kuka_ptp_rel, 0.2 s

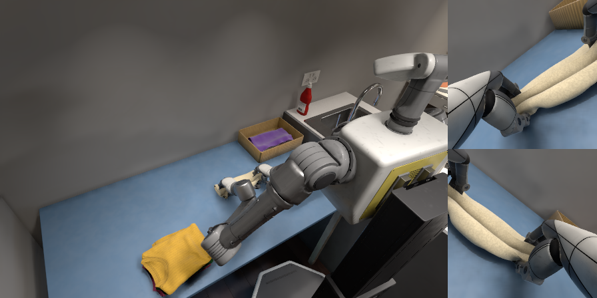R joints 50 15 -108 87 -4 -72 115, 509 78 19, 16 3 -99, 97 15 16, 8, tips 18 45 130, 24 67 134, 7 70 133, -11 69 131. L joints 2 42 -53 103 -23 -55 84, 488 266 19, 16 2 -99, -98 -15 -16, 10, tips 18 -42 131, 24 -68 133, 6 -70 133, -11 -69 131. Torso joints 905. Base. Camera -293 676 1081, 68 -32 -66, -38 -92 5

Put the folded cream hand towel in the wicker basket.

R: PTP_REL {A1 0.04, A2 -0.02, A3 0.10, A4 -0.31, A5 0.09, A6 0.32, A7 -0.09}
R: GRIP(0.0)
R: SET_thumb({thumb_x -0.3, thumb_y 1.1, thumb_z -0.2})
R: SET_index({index_x 0.0, index_y -1.3, index_z -0.2})
R: SET_middle({middle_x 0.1, middle_y -1.0, middle_z 0.3})
R: SET_ring({ring_x 0.0, ring_y -1.6, ring_z 0.0})
L: PTP_REL {A1 0.28, A2 -0.12, A3 0.02, A4 -0.33, A5 0.23, A6 0.11, A7 -0.10}
L: GRIP(0.0)
L: SET_thumb({thumb_x 0.7, thumb_y -1.5, thumb_z 0.2})
L: SET_index({index_x -0.1, index_y 1.0, index_z 0.0})
L: SET_middle({middle_x 0.1, middle_y 0.9, middle_z 0.0})
